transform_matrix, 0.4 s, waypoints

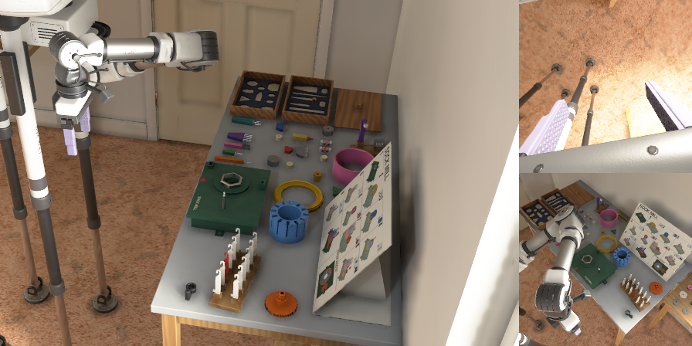R 347 -344 381, 0 -1 -100, 7 -100 1, 91. Base. Camera 937 -1577 1272, -10 80 -59, 98 17 5
matrix: 0.997 0.073 -0.001 0.347 0.073 -0.997 -0.008 -0.344 -0.001 0.008 -1.000 0.381; gripper: 0.091
base: 0.000 0.000 0.000

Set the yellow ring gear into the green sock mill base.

matrix: 0.987 0.162 0.000 0.444 0.162 -0.987 0.002 -0.256 0.001 -0.002 -1.000 0.318; gripper: 0.079
